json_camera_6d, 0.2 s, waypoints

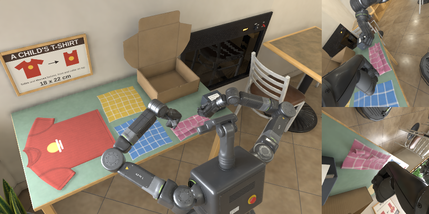R 220 9 1495, -67 -19 72, -33 94 -7, 0, tips 21 44 80, 17 48 124, 6 43 75, -10 40 66, -22 39 60. L 68 107 1369, -4 70 71, -78 42 -46, 0, tips 21 -44 80, 17 -48 125, 6 -44 74, -10 -40 66, -22 -39 60. Base. Camera 1157, 4 -70 -71
{"right": {"position": [0.220, 0.009, 1.495], "rotation": [0.663, 0.281, 0.694, -0.330, 0.942, -0.066], "gripper": 0.000, "thumb": [0.021, 0.044, 0.080], "index": [0.017, 0.048, 0.124], "middle": [0.006, 0.043, 0.075], "ring": [-0.010, 0.040, 0.066], "little": [-0.022, 0.039, 0.060]}, "left": {"position": [0.068, 0.107, 1.369], "rotation": [0.627, 0.570, -0.531, -0.778, 0.424, -0.464], "gripper": 0.000, "thumb": [0.021, -0.044, 0.080], "index": [0.017, -0.048, 0.125], "middle": [0.006, -0.044, 0.074], "ring": [-0.010, -0.040, 0.066], "little": [-0.022, -0.039, 0.060]}, "base": [0.000, 0.000, 0.000]}

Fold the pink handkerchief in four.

{"right": {"position": [0.241, 0.009, 1.501], "rotation": [0.725, 0.525, 0.446, -0.464, 0.850, -0.247], "gripper": 0.000, "thumb": [0.021, 0.045, 0.080], "index": [0.017, 0.048, 0.125], "middle": [0.006, 0.043, 0.075], "ring": [-0.010, 0.040, 0.067], "little": [-0.022, 0.039, 0.059]}, "left": {"position": [0.067, 0.107, 1.369], "rotation": [0.628, 0.570, -0.531, -0.778, 0.424, -0.464], "gripper": 0.000, "thumb": [0.022, -0.045, 0.080], "index": [0.017, -0.048, 0.125], "middle": [0.006, -0.044, 0.074], "ring": [-0.010, -0.040, 0.067], "little": [-0.022, -0.038, 0.060]}, "base": [0.000, 0.000, 0.000]}
